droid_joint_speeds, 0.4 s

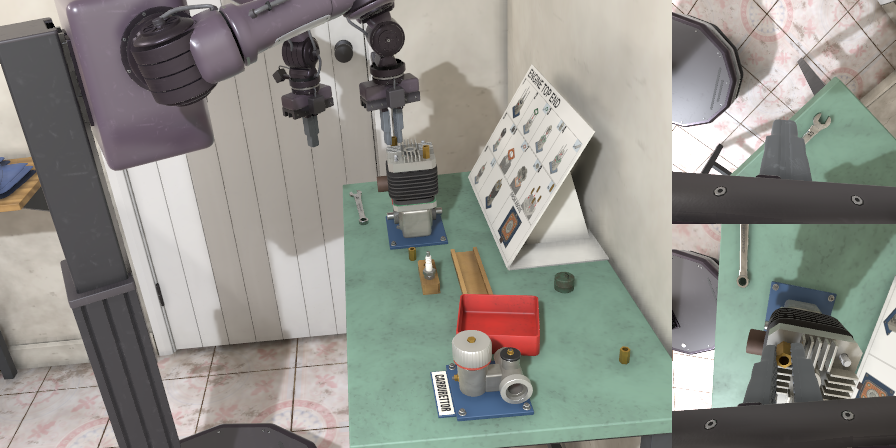R joints 102 3 -113 75 -71 17 81, 517 21 207, 0 1 -100, 99 -14 0, 12. L joints 107 53 -126 112 -65 1 -109, 426 252 151, 0 0 -100, 97 25 0, 0. Torso joints 811. Base. Camera -99 -1223 755, 31 83 -47, 91 -41 -11

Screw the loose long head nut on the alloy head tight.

[-0.01, -0.01, 0.00, -0.02, -0.01, 0.00, 1.99, 1.00, 0.00, 0.00, 0.00, 0.00, 0.00, 0.00, 0.00, 1.00, 0.000, 0.000, 0.000, 0.000]
